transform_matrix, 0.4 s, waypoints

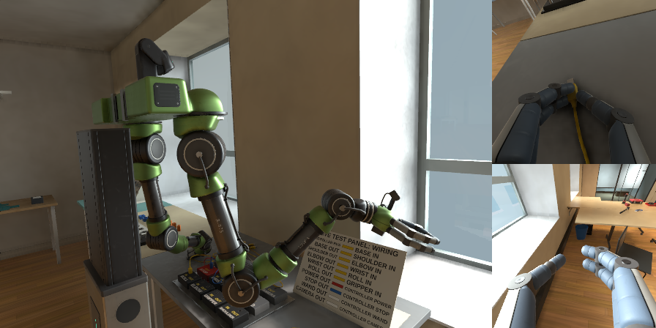R 467 -632 427, 15 -93 -34, -98 -19 8, 24, tips 0 -21 145, 12 20 146, -12 20 146. L 426 587 11, -23 78 -59, 95 3 -32, 6, tips 0 12 143, 12 -8 144, -12 -14 146. Base. Camera -310 -909 719, 61 78 -11, 79 -62 -5
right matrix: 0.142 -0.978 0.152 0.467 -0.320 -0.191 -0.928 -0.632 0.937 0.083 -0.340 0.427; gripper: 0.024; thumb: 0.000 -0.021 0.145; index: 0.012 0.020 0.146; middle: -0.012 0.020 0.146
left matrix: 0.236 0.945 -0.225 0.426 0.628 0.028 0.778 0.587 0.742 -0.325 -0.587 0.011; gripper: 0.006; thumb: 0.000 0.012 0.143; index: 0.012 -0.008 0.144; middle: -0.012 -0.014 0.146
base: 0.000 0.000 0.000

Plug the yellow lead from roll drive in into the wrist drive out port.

right thumb: 0.000 -0.020 0.145
left matrix: 0.236 0.945 -0.225 0.427 0.628 0.028 0.778 0.587 0.742 -0.325 -0.587 0.060; gripper: 0.000; thumb: 0.000 -0.001 0.139; index: 0.012 -0.001 0.141; middle: -0.012 0.003 0.139
